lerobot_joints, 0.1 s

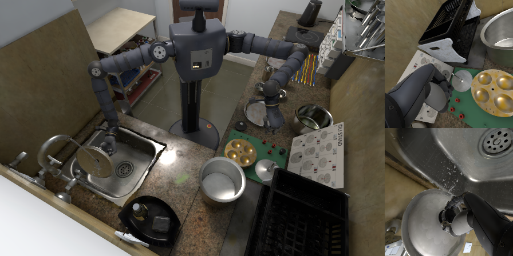R joints 33 86 -97 88 -64 -54 -4, 428 -654 97, 82 -39 41, 44 -2 -90, 30, tips 15 27 124, 24 70 125, 6 74 125, -10 43 56, -22 42 51. L joints 97 50 -97 108 59 -71 69, 585 208 244, 1 0 -100, -100 -9 0, 0, tips 21 -44 80, 17 -47 124, 6 -44 75, -10 -40 66, -22 -39 60. Torso joints 770. Base. Camera 1012 -303 1028, -56 16 -81, 26 96 1
{"right_j1.pos": 33.4, "right_j2.pos": 86.2, "right_j3.pos": -97.5, "right_j4.pos": 88.3, "right_j5.pos": -64.2, "right_j6.pos": -54.2, "right_j7.pos": -3.5, "right_grip.pos": 32, "right_thumb_x.pos": 14.8, "right_thumb_y.pos": 26.8, "right_thumb_z.pos": 124.0, "right_index_x.pos": 24.2, "right_index_y.pos": 70.4, "right_index_z.pos": 125.4, "right_middle_x.pos": 6.2, "right_middle_y.pos": 74.2, "right_middle_z.pos": 125.3, "right_ring_x.pos": -10.1, "right_ring_y.pos": 43.0, "right_ring_z.pos": 55.9, "right_little_x.pos": -21.7, "right_little_y.pos": 41.5, "right_little_z.pos": 51.2, "left_j1.pos": 97.0, "left_j2.pos": 50.2, "left_j3.pos": -97.5, "left_j4.pos": 108.0, "left_j5.pos": 59.1, "left_j6.pos": -70.7, "left_j7.pos": 69.5, "left_grip.pos": 0, "left_thumb_x.pos": 21.4, "left_thumb_y.pos": -44.0, "left_thumb_z.pos": 80.4, "left_index_x.pos": 17.3, "left_index_y.pos": -47.1, "left_index_z.pos": 124.3, "left_middle_x.pos": 6.0, "left_middle_y.pos": -43.5, "left_middle_z.pos": 74.5, "left_ring_x.pos": -10.1, "left_ring_y.pos": -40.0, "left_ring_z.pos": 66.3, "left_little_x.pos": -22.5, "left_little_y.pos": -38.9, "left_little_z.pos": 59.8, "t1.pos": 770.2, "forward.pos": 0.0, "left.pos": 0.0, "turn_left.pos": 0.0}

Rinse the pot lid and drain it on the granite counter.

{"right_j1.pos": 33.9, "right_j2.pos": 86.0, "right_j3.pos": -96.7, "right_j4.pos": 90.6, "right_j5.pos": -55.0, "right_j6.pos": -55.4, "right_j7.pos": -19.1, "right_grip.pos": 16, "right_thumb_x.pos": 17.1, "right_thumb_y.pos": 54.7, "right_thumb_z.pos": 114.1, "right_index_x.pos": 21.9, "right_index_y.pos": 54.5, "right_index_z.pos": 121.2, "right_middle_x.pos": 5.9, "right_middle_y.pos": 60.5, "right_middle_z.pos": 121.2, "right_ring_x.pos": -10.2, "right_ring_y.pos": 43.3, "right_ring_z.pos": 55.7, "right_little_x.pos": -21.2, "right_little_y.pos": 41.3, "right_little_z.pos": 51.4, "left_j1.pos": 97.0, "left_j2.pos": 50.3, "left_j3.pos": -97.5, "left_j4.pos": 108.1, "left_j5.pos": 59.1, "left_j6.pos": -70.6, "left_j7.pos": 69.5, "left_grip.pos": 0, "left_thumb_x.pos": 21.3, "left_thumb_y.pos": -44.0, "left_thumb_z.pos": 80.4, "left_index_x.pos": 17.0, "left_index_y.pos": -47.9, "left_index_z.pos": 124.8, "left_middle_x.pos": 5.8, "left_middle_y.pos": -44.0, "left_middle_z.pos": 74.0, "left_ring_x.pos": -10.1, "left_ring_y.pos": -40.0, "left_ring_z.pos": 66.2, "left_little_x.pos": -22.1, "left_little_y.pos": -38.9, "left_little_z.pos": 60.2, "t1.pos": 770.3, "forward.pos": -0.1, "left.pos": 0.0, "turn_left.pos": 0.0}
